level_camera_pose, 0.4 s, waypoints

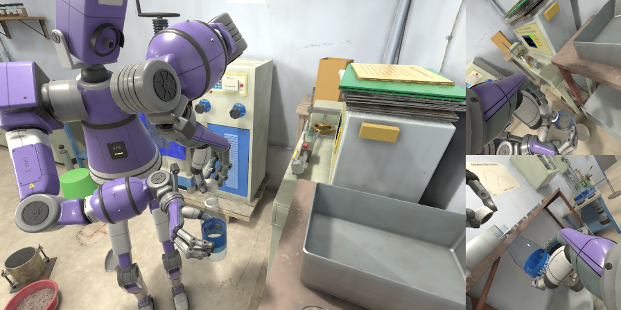R -50 428 373, 94 22 -27, -28 0 -96, 48, tips 15 11 125, 21 74 126, 4 75 125, -13 75 121. L -45 275 373, -5 100 -5, -68 -7 -73, 22, tips 16 -28 124, 21 -64 125, 4 -66 125, -13 -60 121. Camera 442, 0 49 87, 100 1 0
R487607343594522473472500404048t500500500i500500500m500500500r500500500 L489569343495600495432493427022t500500500i500500500m500500500r500500500

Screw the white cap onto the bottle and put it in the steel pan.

R488607343594522473472500404034t502530495i499481496m500493499r501496499 L489574344486598485433479429007t501482495i499510497m501508497
